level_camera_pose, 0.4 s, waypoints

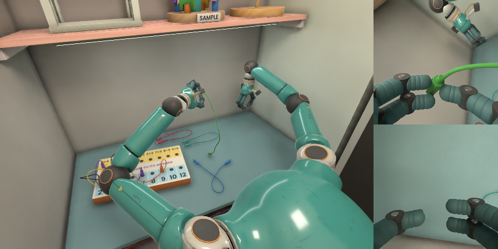R 323 543 1020, 0 100 -1, -82 -1 -57, 22, tips 0 -20 129, 12 19 131, -12 19 131. L 47 350 813, 47 15 87, 40 84 -37, 6, tips 0 12 130, 12 -13 130, -12 -8 129. Base. Camera 716, -2 54 84, 100 4 0
R581636505500600499418499443022t500500500i500500500m500500500 L512587453547515587540584463006t500500500i500500500m500500500 B500500500

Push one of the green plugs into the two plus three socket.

Rt500501499 L494605450554531578564544437002t500497499i500503498
